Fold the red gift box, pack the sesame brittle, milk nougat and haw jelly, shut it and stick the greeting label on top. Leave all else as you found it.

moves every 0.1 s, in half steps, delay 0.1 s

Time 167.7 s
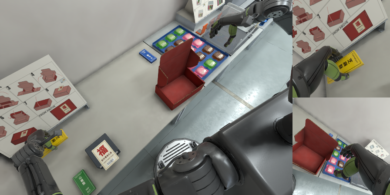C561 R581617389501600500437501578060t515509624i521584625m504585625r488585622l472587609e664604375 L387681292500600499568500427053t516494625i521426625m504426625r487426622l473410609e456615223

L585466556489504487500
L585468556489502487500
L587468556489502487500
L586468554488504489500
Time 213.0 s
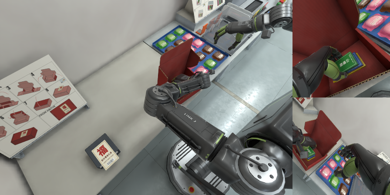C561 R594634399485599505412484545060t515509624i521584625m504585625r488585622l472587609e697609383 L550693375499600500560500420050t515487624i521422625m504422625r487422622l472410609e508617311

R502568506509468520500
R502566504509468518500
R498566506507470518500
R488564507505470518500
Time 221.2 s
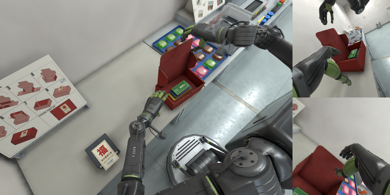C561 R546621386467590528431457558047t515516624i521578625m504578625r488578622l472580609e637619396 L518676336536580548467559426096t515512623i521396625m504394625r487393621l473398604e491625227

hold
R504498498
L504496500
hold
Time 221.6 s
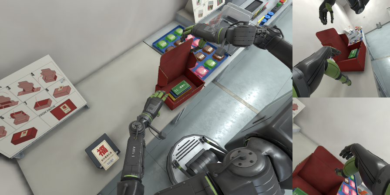C561 R546621385467590528431457558047t515516624i521578625m504578625r488578622l472580609e637619396 L518676336536580548467559426096t515512623i521396625m504394625r487393621l473398604e491626227

R496498500500502500500 L498496504498498496500
R468492500500508500500 L481490517493494484500
R440488501500514500500 L465484530487490473500
R428486501498516498500 L454482536485488469500
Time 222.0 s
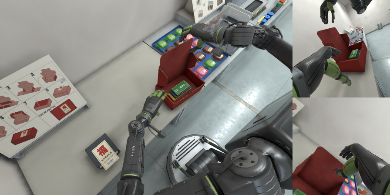C561 R543620386468590529433457560047t515516624i521578625m504578625r488578622l472580609e633619396 L517675338539579547472558424096t515512623i521396625m504394625r487393621l473398604e490626229

R434488499498516498500 L456482536484488467500
R464490498500510500500 L460482536484486467500
L460482536483486469500
L462482536483486469500
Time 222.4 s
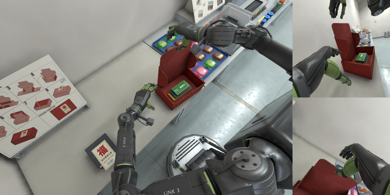C561 R529619386472591531439459567047t515516624i521578625m504578625r488578622l472580609e618615392 L507671346554573542494553415096t515512623i521396625m504394625r487393621l473398604e488626236

L462480536483486469500
L458482536483486469500
L458484536485488469500
L460486538485488469500
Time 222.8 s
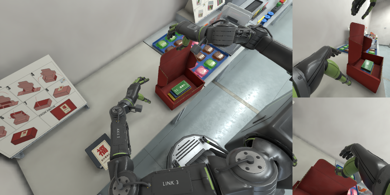C561 R530618386472591531439458567047t515516624i521578625m504578625r488578622l472580609e618616392 L498668354566564539514540410096t515512623i521396625m504394625r487393621l473398604e486626245

L464490546483486469500
L477504567487488475500
R504498500 L492520586491492484500
L514536591
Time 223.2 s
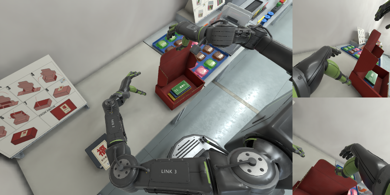C561 R529618386472591531439458567047t515516624i521578625m504578625r488578622l472580609e618616392 L490666365576552539530525408096t515512623i521396625m504394625r487393621l473398604e486627258

L532548584
L549558572
L559558563500498500500
L561556555
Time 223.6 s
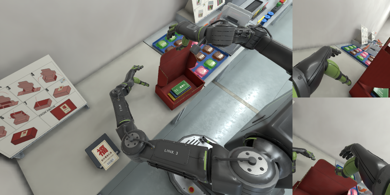C561 R529619386472591531439458567047t515516624i521578625m504578625r488578622l472580609e618616392 L496676384577550539532522408096t515512623i521396625m504394625r487393621l473398604e493634278

L558548549
L552536541
L547526532
L547522526
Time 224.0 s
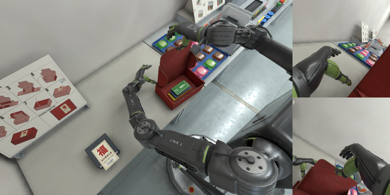C561 R529618386472591531439458567047t515516624i521578625m504578625r488578622l472580609e618615392 L508687395577550539533522408096t515512623i521396625m504394625r487393621l473398604e502641289

L541516522
L523508513
L508500502
hold
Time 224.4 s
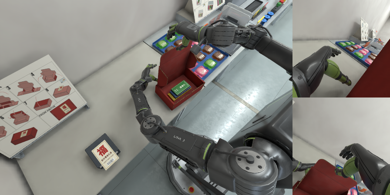C561 R530618386472591531439458567047t515516624i521578625m504578625r488578622l472580609e618615392 L516692400577550539533522408096t515512623i521396625m504394625r487393621l473398604e507643294

hold
hold
hold
R504498500 L502496496
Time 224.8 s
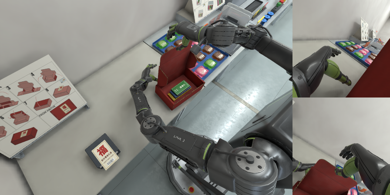C561 R529618386472591531439458567047t515516624i521578625m504578625r488578622l472580609e618616392 L516692400577550540533522408096t515512623i521396625m504394625r487393621l473398604e507643294

hold
R504498498
hold
hold
R502502500t500501500m500499500r500499500 L504496498
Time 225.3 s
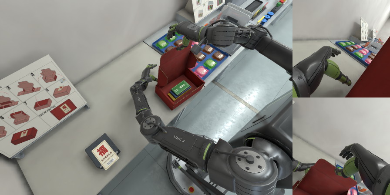C561 R530618386472591531439458567047t515516624i521578625m504578625r488578622l472580609e618616392 L516692399577550540533522408096t515512623i521396625m504394625r487393621l473398604e507643293

R502518500t500505500i500496500m500495500r500495500l500496500 L510498498
R502534500 L516500497
R502540498500502500500t500504500i500496500m500495500r500495500l500496500 L520500495500502500500
R502538498t500504500i501496500m500495500r500495500l500496500 L518500495
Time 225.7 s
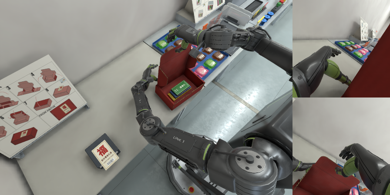C561 R530624387472591531439458567039t515520624i520574625m504573625r488574622l472577609e619618392 L518692399577550539533522408096t515512623i521396625m504394625r487393621l473398604e506644293

R502534498i501496500m500495500r500495500l500496500e510516500 L512500497
R502528498t500503500i500496500m500495500r500495500l500496500
R502524498t500503500i500496500m500495500r500495500l500495500
R502522498t500503500i500496500m500495500r500495500l500495500
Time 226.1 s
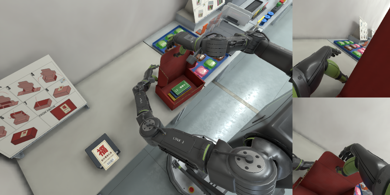C561 R530631386472591531440458568030t515523624i521569625m504567625r488568622l472572609e621622391 L520692399577550539532522408096t515511623i521396625m504394625r487393621l473398604e506645292

Rt500504500i500496500m500495500r500495500l500495500
R502502500t500504500i500496500m500495500r500495500l500494500 Lt501502499
R502498500t499504500i500496500m500495500r500495500l500494500
Rt499504500i500496500m500495500r500495500l501494500
